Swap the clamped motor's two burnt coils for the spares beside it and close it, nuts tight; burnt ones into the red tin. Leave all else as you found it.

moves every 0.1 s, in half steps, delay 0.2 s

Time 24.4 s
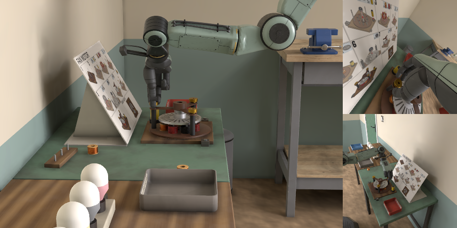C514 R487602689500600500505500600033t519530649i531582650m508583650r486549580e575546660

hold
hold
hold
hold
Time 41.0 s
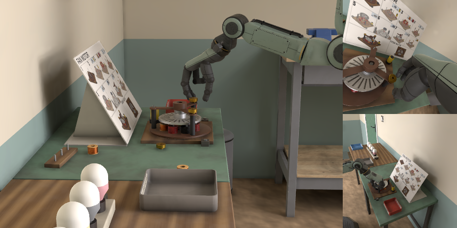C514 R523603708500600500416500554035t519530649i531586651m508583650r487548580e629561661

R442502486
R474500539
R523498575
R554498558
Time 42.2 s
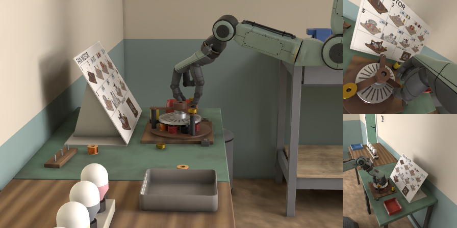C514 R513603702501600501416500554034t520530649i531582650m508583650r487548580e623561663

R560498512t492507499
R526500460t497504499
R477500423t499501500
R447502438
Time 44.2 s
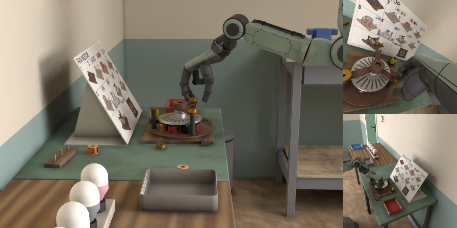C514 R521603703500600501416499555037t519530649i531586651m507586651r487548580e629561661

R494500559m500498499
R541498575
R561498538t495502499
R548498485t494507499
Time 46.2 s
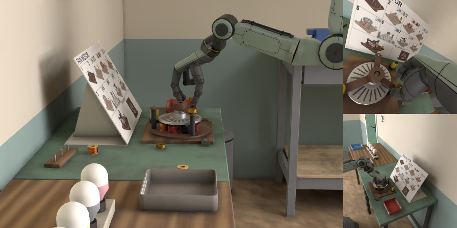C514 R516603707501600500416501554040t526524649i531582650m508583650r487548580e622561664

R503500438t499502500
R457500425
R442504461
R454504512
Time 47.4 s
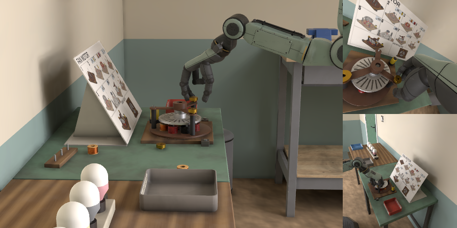C514 R520603703500600500416499554037t519530649i531586651m508586650r487548580e629561662

R497498562
R541498575
R559498536t496504499
R547500482t498507499
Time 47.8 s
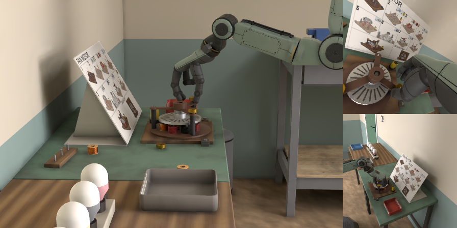C514 R516603708501600500416501554041t523522650i531582650m508583650r487548580e622561664

R503502438t500502500
R459500427
R443502465
R455504510
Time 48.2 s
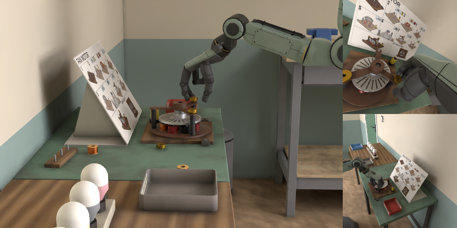C514 R521603703500600500416499554036t519530649i531585651m508586651r487548580e629561661

R496500529
R535498529
R532498515
hold
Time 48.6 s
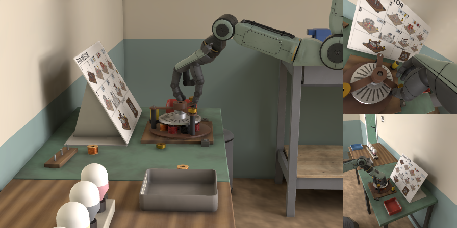C514 R516603704501600500416501554033t520530649i531582650m508583650r487548580e622561664

hold
hold
hold
R502498500
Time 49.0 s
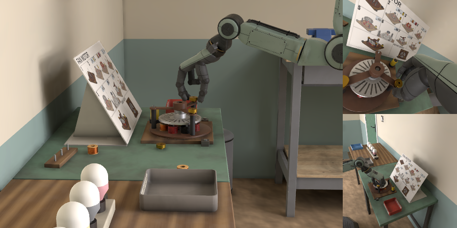C514 R518603705500600500416500554033t519530649i531582650m508583650r487548580e625561663

R502494500
R500494500
R500496500
hold
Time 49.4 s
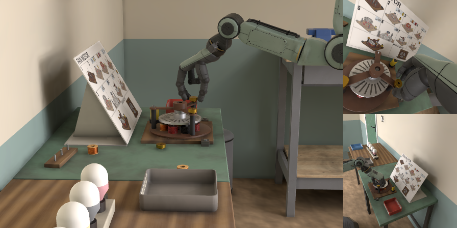C514 R518602705500600500416500554033t519530649i531582650m508583650r487548580e625561663

R500500500
hold
hold
hold
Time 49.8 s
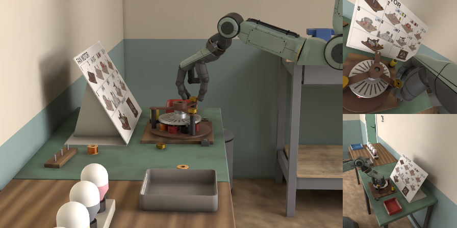C514 R518602705500600500416500554033t519530649i531582650m508583650r487548580e625561663

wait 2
Rt500505500i500496500m500497500
Rt500506500i500494500m500495500
Rt500506500i500494500m500495500
Rt500505500i500494500m500495500
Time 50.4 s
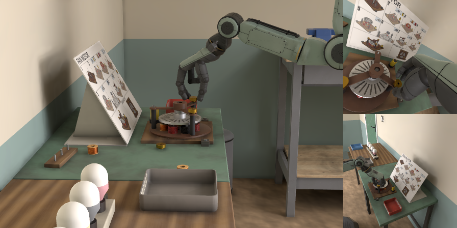C514 R518602705500600500416500554029t520532649i531580650m508581650r487548580e625561663

Rt500500499i500494500m500495500
R500500500i500494500m500495500
Rt500507498i499498499m500499499
Rt501516497i499496498m499497498r500500497
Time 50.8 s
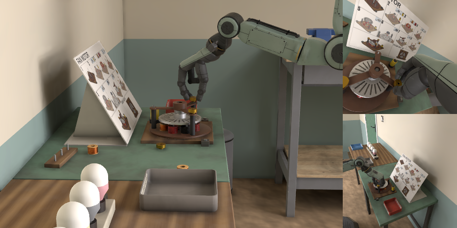C514 R518602705500600500416500554021t520534649i531573651m509575650r487548580e625561663

Rt502522494i498493497m499494497r500500496
Rt502521494i498491497m499492497
Ri498490497r500500497
Rr500500497
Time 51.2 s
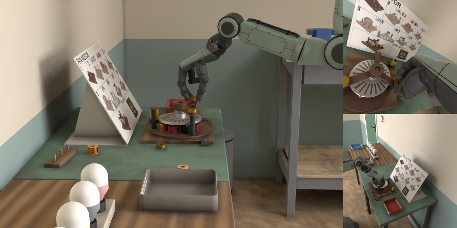C514 R519602705500600500416500554017t520538648i531573650m508575650r487548576e625561663

R498500502500486500500r500500497
R498498502500464500500r500501497
R498498502500448500500r500501497
R498496502500444502500
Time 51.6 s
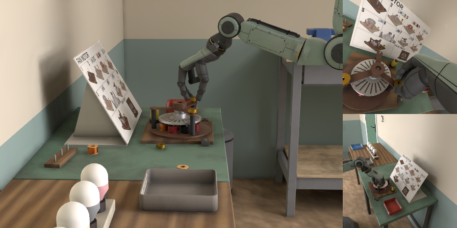C514 R518602705501600500412500547017t520537649i531573650m507574649r487548573e625561663

R498494502500448502500r500501497
R498490500500464500500
R498484500498482500500
R498476502498492500500t501519494r500502499
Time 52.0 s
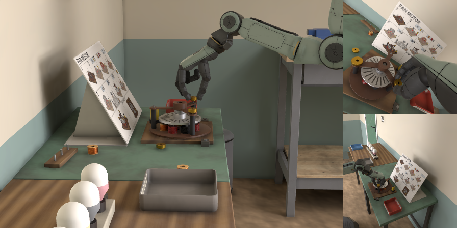C514 R518601705500600501401500510017t520538649i531573650m507574649r486550569e623561665

R492468508500498500500
R476474522500502500500
R459488536500504500500
R434496555500504500500
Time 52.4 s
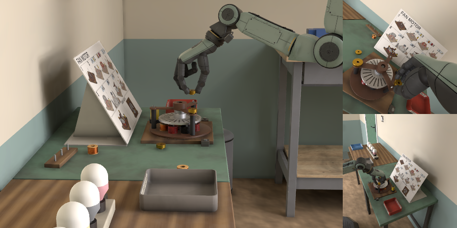C514 R517596707500600500400500505017t519538648i531573650m507575650r486552568e620560667

R419500571500506500500
R416502574500508500500
R423512568500506500500
R437536557502504502500
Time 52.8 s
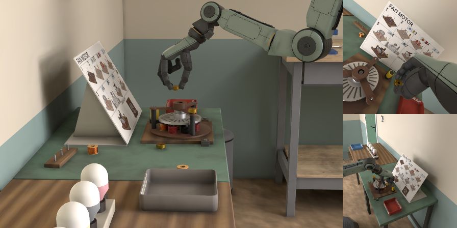C514 R502595720500600499400500509017t519538648i531573650m507575650r486552568e606557676

R454562541502504502500
R474586522
R492594508
R500586500
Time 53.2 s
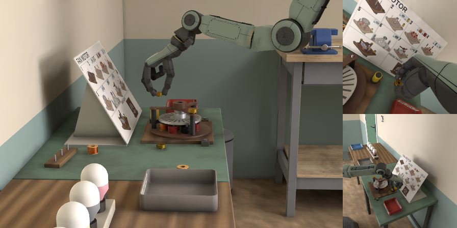C514 R489605731501600499401501512017t519538648i531573650m507575650r486552568e592551685

R502566498
R502546498
R502530498
hold
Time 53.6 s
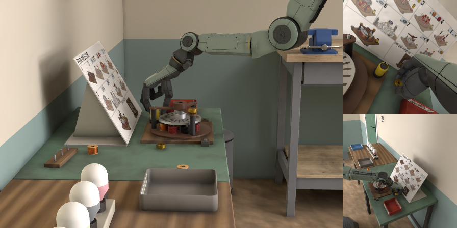C514 R488623731501600500401501512017t519538648i531573650m507575650r486552568e590550687

R502504500
R502500500
hold
Rt501513497i499492498m500494498
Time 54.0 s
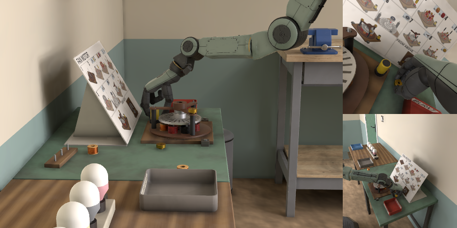C514 R489625731500600500401500512017t519538648i531573650m507575650r486552568e590550687

Rt500504499i500498499m500498499
Rt500499500i500501500m500501500
hold
Ri500501500m500501500
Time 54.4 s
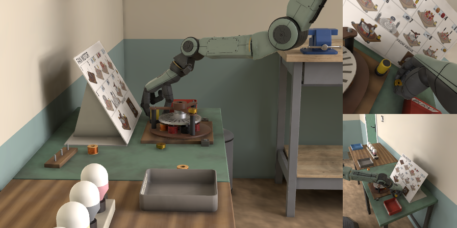C514 R489625731500600500401500512018t519537649i531574650m507575650r486552568e590550687

Rt500500499i500501500m500501500
Rt500497500i499504500m500503500
Rt500493500i499509500m500508500r500498504
Rt501492500i500510499m500509500r500499506
Rt501495500i500505500m501504500r500499506
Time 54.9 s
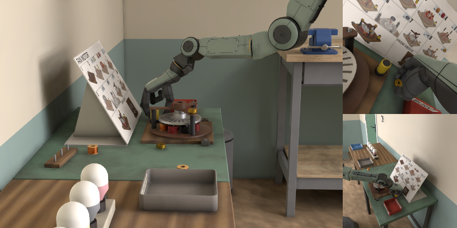C514 R489625731500600500401500512023t519535648i531576650m507577650r486552568e590550687

Rr500499506
Ri500499500r500498505
Rr500498504
Rr500499503
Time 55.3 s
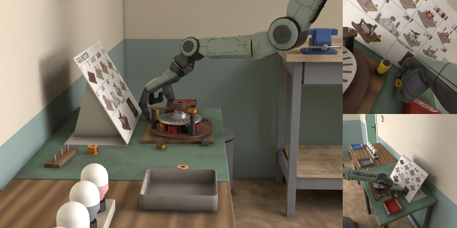C514 R489625731500600500401500512037t519528648i530585650m508584650r487550575e590550687

hold
hold
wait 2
R500496500
R500486500
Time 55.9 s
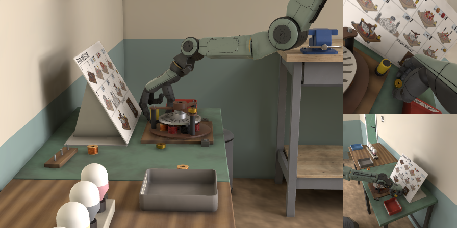C514 R489625731500600500401500512037t519528649i530584650m508584650r487548580e590550687

R500474500
R500452500
R500430500
R501412496
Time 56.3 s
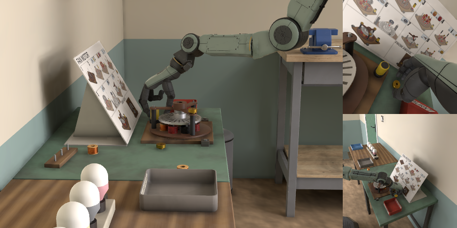C514 R489621731500600500401500512037t519528649i530584650m508584650r487548580e590550686

R505406487500502500500
R517418464500504500500
R528438439498506498500
R537466416498510498500
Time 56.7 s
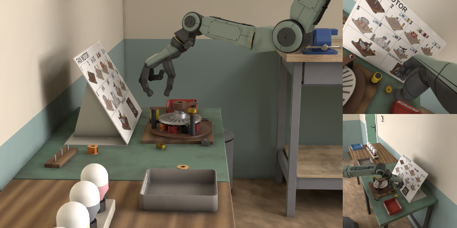C514 R490601729499600501401499513037t519528649i530584650m508584650r487548580e592552685

R544488400500512498500
R549500389500512498500
R552502384500512498500
R554502382498512500500
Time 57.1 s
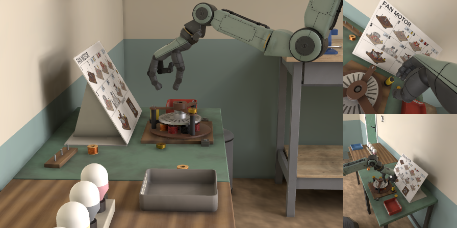C514 R500595707500600500403500522037t519528649i530584650m508584650r487548580e607558671

R550502385498512500500
R548502393500510498500
R543504405500508498500
R533508427498508498500
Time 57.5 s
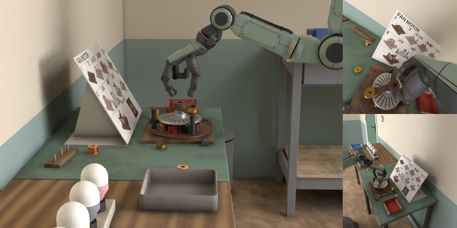C514 R510595684499600501405499530037t519528649i530584650m508584650r487548580e620560664

R522514450
R511526475498502498500
R502534491
R500532498
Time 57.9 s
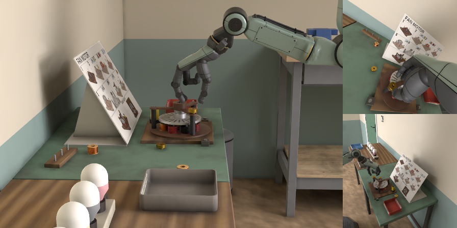C514 R516597670500600500406500535037t519528649i530584650m508584650r487548580e629561662

R500524500
R500514500
R500504500
hold
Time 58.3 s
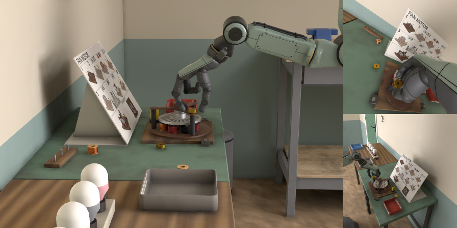C514 R516603669500600500406500535037t519528649i530584650m508584650r487548580e631561662

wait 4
Rt500503500i500497500m500497500
Rt500505500i500495500m500495500
Rm500495500
Rt500504500i500495500m500495500
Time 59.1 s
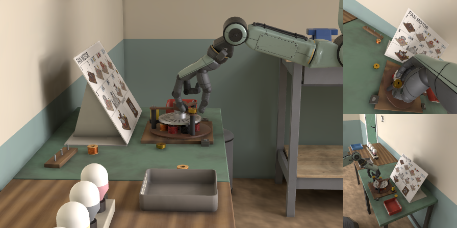C514 R516603669500600500406500535034t519529649i530582650m508582650r487548580e631561662

Rt500504500i500495500m500495500
Ri500495500m500495500
Rt500501500i500495500m500495500
Rt500499500i500495500m500499500
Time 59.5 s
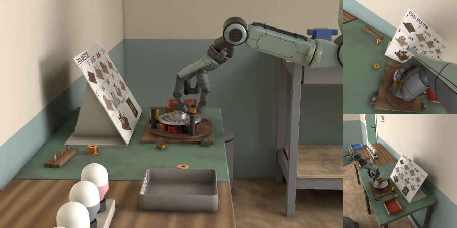C514 R516603669500600500406500535022t520534649i530576650m508576650r487548580e631561662

Rt500506498i500498499m500497498
Rt502519495i499493497m499492496r500500497
R502500500t502524493i498491496m499490495r500500496
Rt502522494m499490496
Ri498490497r500500497
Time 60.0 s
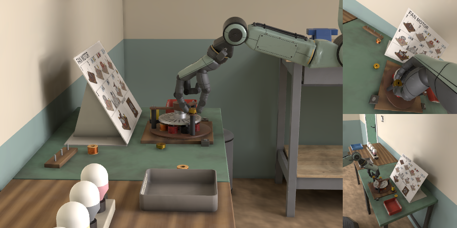C514 R517603669500600500406500535018t520536648i531573650m508574649r487548578e631561662

Rr500500497
R500500500500488500500r500500497
R500500500500464500500r500501497
R500500500500450500500r500501497
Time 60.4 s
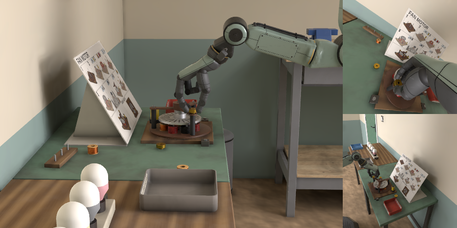C514 R517603669500600500406500534017t520537648i531573650m507573649r487548574e631561662

R498500500500446502500t501522493i498489496m500490496r500501497
R498500500500444500500t502525491i498487495m500488495r500501497
R500500500500444500500t502528490i498486495m500487495
R498500500498442500500t502529489i498485495m500486494r500501498
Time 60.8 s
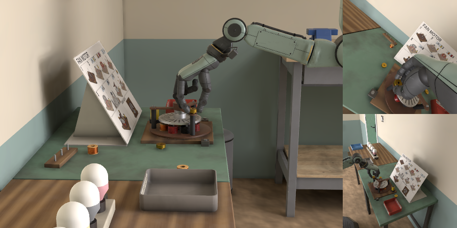C514 R517603669500600500400500497017t520537648i530573650m507573649r487550570e631561661

R500500500500442500500r500502499
R500500500500436500500
R500500500500430498500
R500500500500432498500
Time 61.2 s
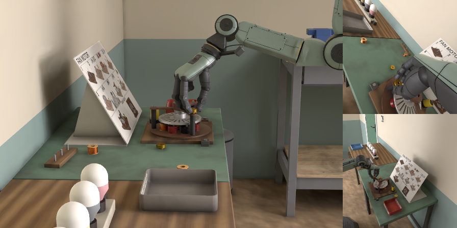C514 R517603669499600500411500454016t519537648i531572650m508573649r487552568e624561663

R500500500500458498500
hold
R500500500500498500500
hold
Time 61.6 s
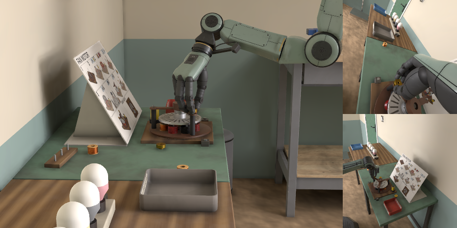C514 R517603670500600500436500423016t520537648i531573650m508573649r487552568e612559667

hold
Rt502522493i498489496m499490496
Rt501508498i499496499m500496499
Rt500499500i500501500m500501500
hold
R500500500i500501500
Rt500500499m500501500
Rt500498500i500503500m500503500
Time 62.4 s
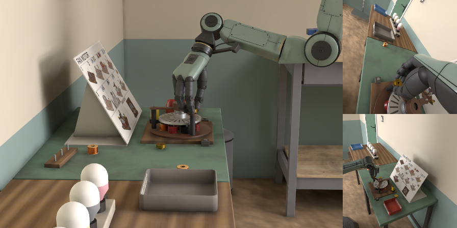C514 R517603670500600500436500423020t519535648i532575650m508575650r487552568e612559668

Rt500494500i499508500m500508500r500498503
Rt500493501i499509500m500509500r500497507
Rt500496500i499505500m500505500r500497508
Rt500499500m500501500r500499507
Rt500501500m500499500r500500505
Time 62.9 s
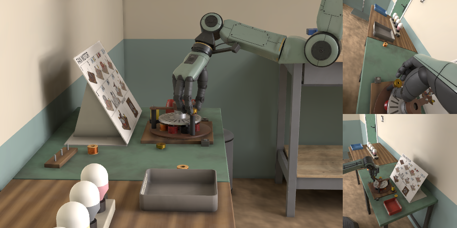C514 R517603670500600500436500423035t519529649i531583650m508583650r487549573e612559668

R502500498500506500500r500500503
R516500490500530500500
R531502481500556500500
R532502477500562500500
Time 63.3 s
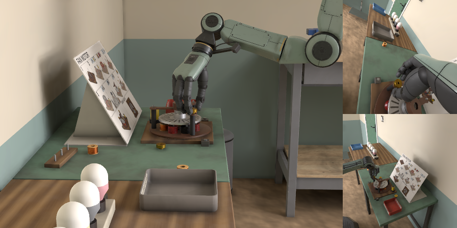C514 R517603669500600500433500426034t519529649i531583650m508583650r487549579e612559667

R498500472500540502500
R461500480
R442500527
R452502570
